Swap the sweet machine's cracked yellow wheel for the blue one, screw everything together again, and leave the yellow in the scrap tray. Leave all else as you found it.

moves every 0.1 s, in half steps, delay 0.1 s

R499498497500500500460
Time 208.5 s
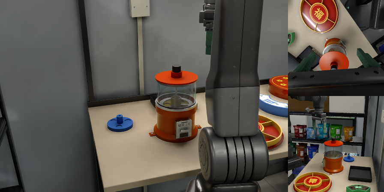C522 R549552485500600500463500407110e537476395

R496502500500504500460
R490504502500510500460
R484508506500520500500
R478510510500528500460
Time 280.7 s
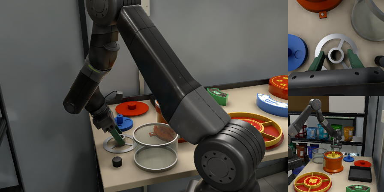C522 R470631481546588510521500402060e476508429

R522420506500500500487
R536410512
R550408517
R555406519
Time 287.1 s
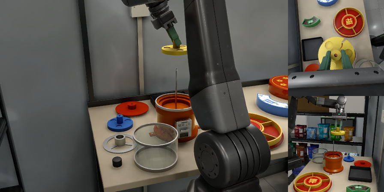C522 R524552513546588509520499402025e520484421

R504574568
R504584563
R504586563
R503586565
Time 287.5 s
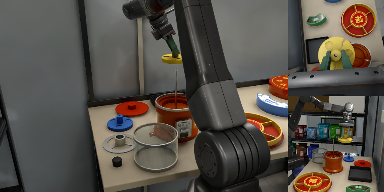C522 R525569531546588509520499402025e515495440

R505586566
R505586564
R504584563
R503584565
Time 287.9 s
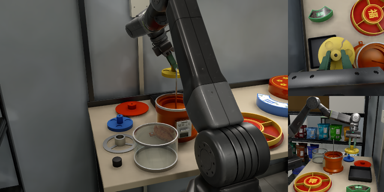C522 R526586543546588509520499402025e513505452

R504584563
R504584557
R503580546
R503566526
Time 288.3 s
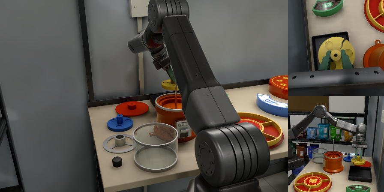C522 R526605557546588509520499402025e511522466

R501548507
R501524498
hold
hold
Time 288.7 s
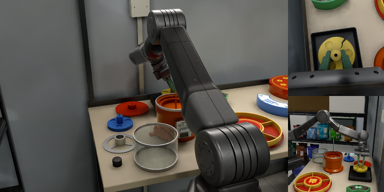C522 R527616561546588509521500402025e510530471

hold
hold
R498504508
R496514518
R495524515
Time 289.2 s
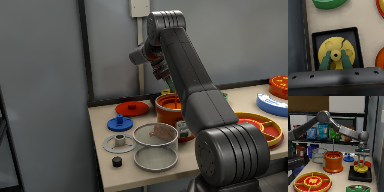C522 R526617562546588509520500402025e510531471

R498526510
R499532502
R501536498
R502532496
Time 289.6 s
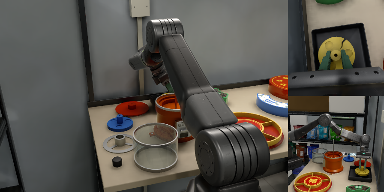C522 R526624565546588509521500402025e509537474

R501522498
R501512498
R501506498500500500522
hold
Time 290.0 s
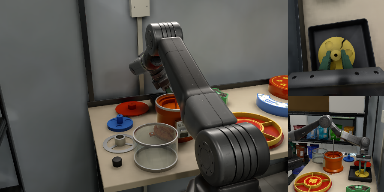C522 R526629565546588509520500402025e509540476

hold
hold
hold
hold
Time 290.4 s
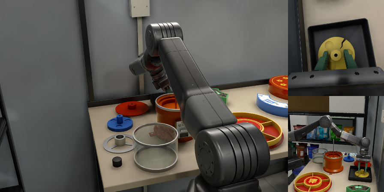C522 R526629565546588509520500402047e509540476

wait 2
R502480496
R500458496
R496434494
R490422489
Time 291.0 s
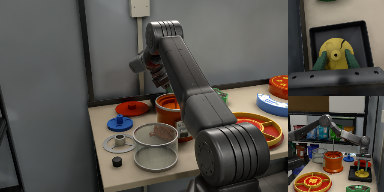C522 R526625565546588509521500402047e509538475

R474428475
R455446459
R435468445
R426484437
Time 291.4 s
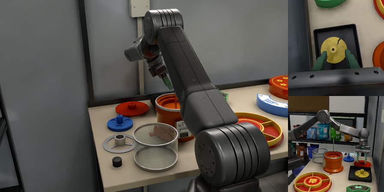C522 R518610559546588510521500402047e505526467

R421494432
R420496430
R420494430
R420494430
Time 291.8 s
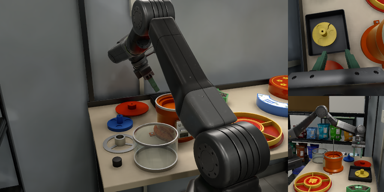C522 R503609546546588510521500402047e499520460

R420496430
R419494432
R421494432
R423498433
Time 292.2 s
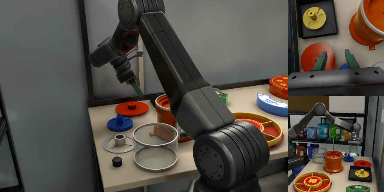C522 R485609532546588510521500402047e491515451

R428508438
R438524444
R457542460
R475552477
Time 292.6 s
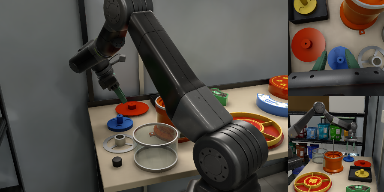C522 R470611519546588510521500402047e483514444

R492546489
R500532496
R502514496
hold
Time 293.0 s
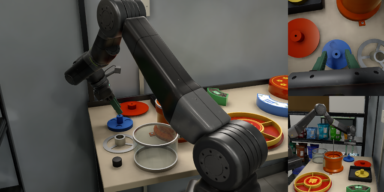C522 R467621516546588509520500402047e479518445

hold
hold
R503508499
R503520499
R503530499
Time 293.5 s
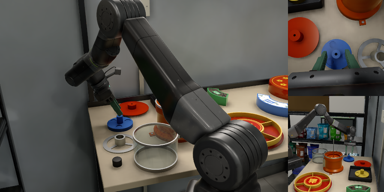C522 R467623516546588509520500402047e479520446

R503534499
R503528499
R503520499
hold
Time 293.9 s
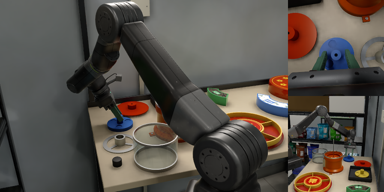C522 R467629516546588509521500402047e477522447

hold
R502498496502498501460
R502498496502498501460
R499498497500500500460
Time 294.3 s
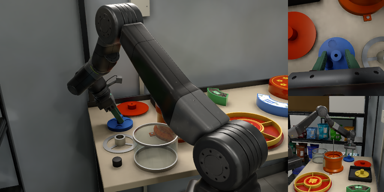C522 R467630516546588510521500402047e477523447

R501498498500500500463
R501500498500500500500
hold
hold
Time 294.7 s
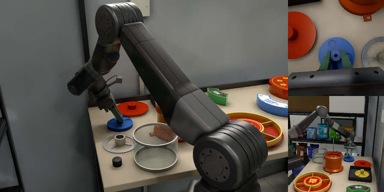C522 R467630516546588510521500402024e477523447

hold
R501484498
R504464497
R511436496
R517414492
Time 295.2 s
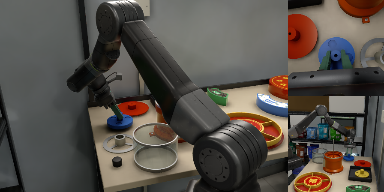C522 R467625516546588510521500402024e478521446

R524402491
R532400488
R545402488
R556404484
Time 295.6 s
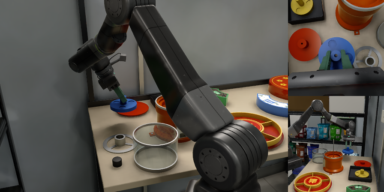C522 R473605515546588510521500402024e485509441

R559404483
R559404481
R559404481
R561404482
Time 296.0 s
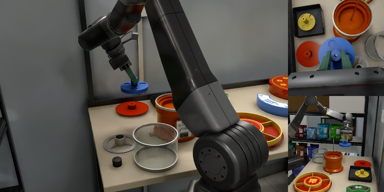C522 R486585511546588510521500402024e497497432

R560406484
R559406481
R559406481
R561406482
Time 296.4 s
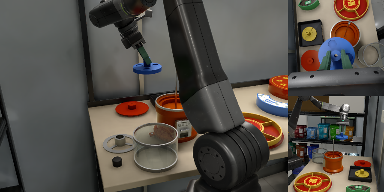C522 R498565508546588510521500402024e508488424

R566418482
R568438481
R575476477
R576510478
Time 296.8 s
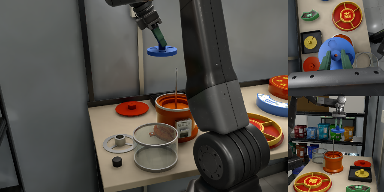C522 R513550505546588510521500402024e517483415

R559540483
R534556489
R514552493
R504534495
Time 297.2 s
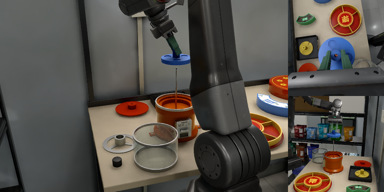C522 R523560502546588510521500402024e522481412

R499516497
hold
hold
hold
R499504497
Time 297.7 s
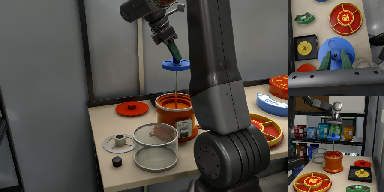C522 R524563502546588510521500402024e521481413

R499510497
R499514497
R501520498
R502538496
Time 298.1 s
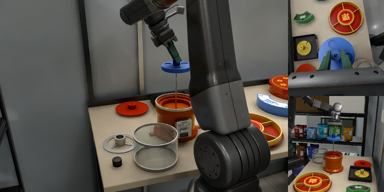C522 R523566502546588510521500402024e521481414

R502558496
R499574497
R499584497
R499586497
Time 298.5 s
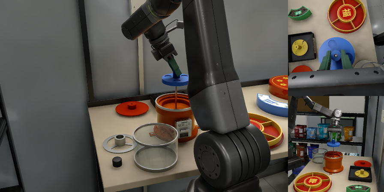C522 R524580502546588510521500402024e519483418

R499584497
R502574496
R502560496
R499540497
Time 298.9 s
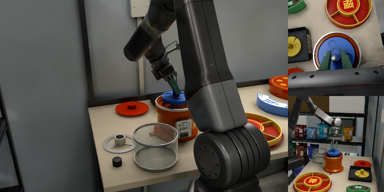C522 R524597502546588510521500402024e515487426

R499528497
R501522498
R501520498
R501510498
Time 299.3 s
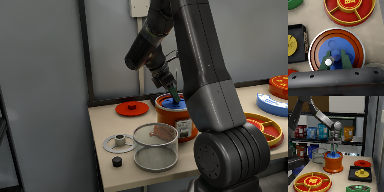C522 R523604502546588510521500402024e513490430

hold
hold
R501498498500500500522
hold
hold
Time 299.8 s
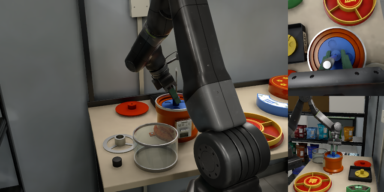C522 R524605502546588510521500402024e513491431

hold
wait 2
R500496496
R500480496
R501458498
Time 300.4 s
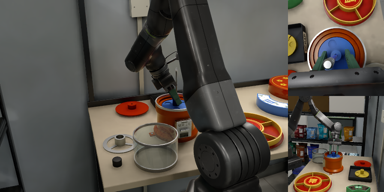C522 R523605502546588510521500402046e513490431

R501430498
R501408498
R499396497
R501392498
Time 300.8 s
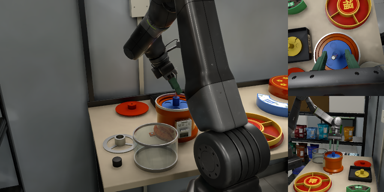C522 R523591502546588510521500402046e516486424

R501392498
R497394496500500500513
R481406489
R460426481
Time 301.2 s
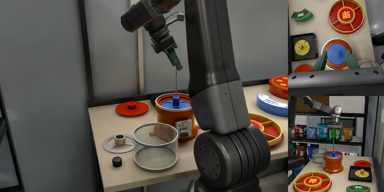C522 R523568502546588510521500402046e521482415

R439460474
R428492469
R430530470
R438560473
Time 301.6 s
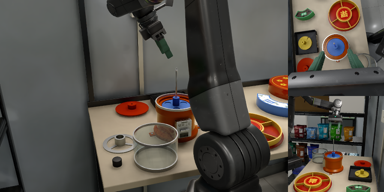C522 R512559497546588510521500402059e519481410

R440580477
R443586476
R444588474
R444588474
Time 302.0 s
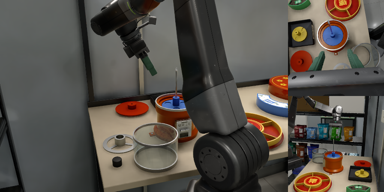C522 R498574492546588510521500402059e511483413

R443590476
R445588476
R445588476
R443588476
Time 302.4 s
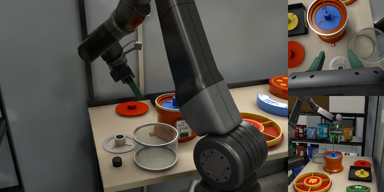C522 R486594487546588510521500402059e500489419

R443588476
R447586476
R458578481
R471568486
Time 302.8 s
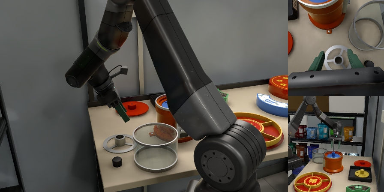C522 R474613483546588510521500402059e487498424

R485550493
R495532496
R501514498
hold
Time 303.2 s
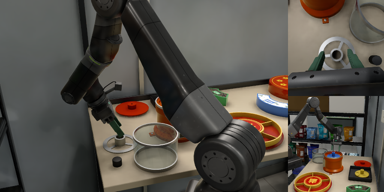C522 R470624481546588510521500402059e480504427

hold
hold
R501518498
R502536496
R501540498
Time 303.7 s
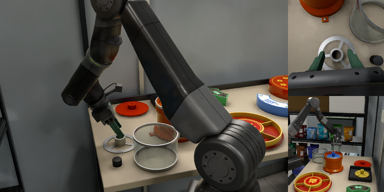C522 R470626481546588510521500402059e479505427

R501530498
R501516498
hold
hold
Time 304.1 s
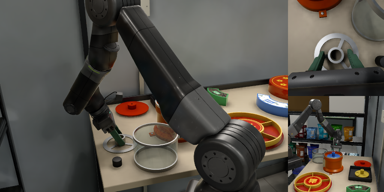C522 R470633481546588510521500402059e476509430

R503498499500500500460
R503500499500500500460
R501500498500500500460
R501500498500500500460
R501498498500500500490
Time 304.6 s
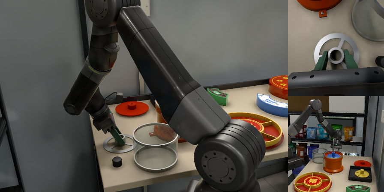C522 R470634481546588510521500402039e476509430

R501498498500500500490
R501498498500500500490
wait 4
R501484498
R501466498
R501440498
R501420498
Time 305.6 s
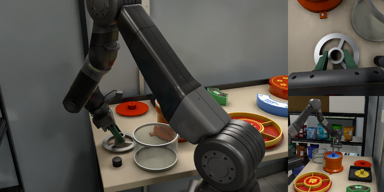C522 R470630481546588510521500402039e477507429

R504406500
R512404503
R531408510
R550412517
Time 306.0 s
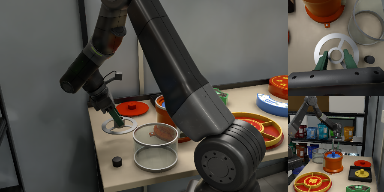C522 R471612481546588510521500402039e486498423

R559412521
R559410521
R559412521
R559412521
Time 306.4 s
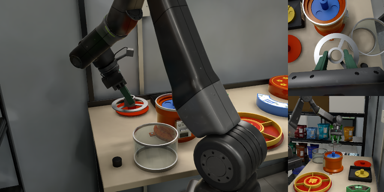C522 R482593486546588510521500402039e498489418

R559412521
R559410521
R561412522
R561414522
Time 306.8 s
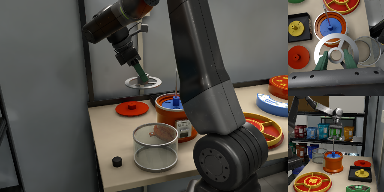C522 R494575490546588509521500402039e510484413

R563420521
R567428522
R571452527
R573482527
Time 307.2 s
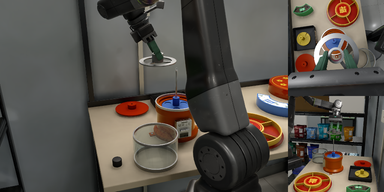C522 R508558496546588510521500402039e518481410

R566518524
R553550518
R531578510
R512592503
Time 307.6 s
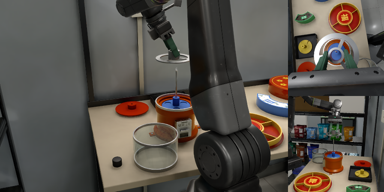C522 R522561501546588509521500402039e521481412

R501600498
R500600496
R500590496
R499574497
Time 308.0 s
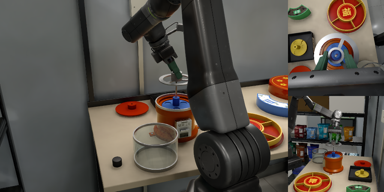C522 R524582502546588510521500402039e518484420

R499550497
R499530497
R500514496
hold
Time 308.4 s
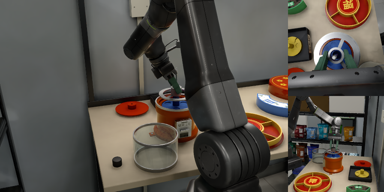C522 R523595502546588510521500402039e515487426

R501498498
hold
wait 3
R501502498
R501504498
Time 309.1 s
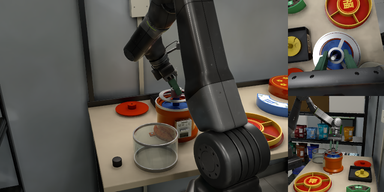C522 R524595502546588510521500402039e515487426

R501508498
R499508497
R499508497
R501508498
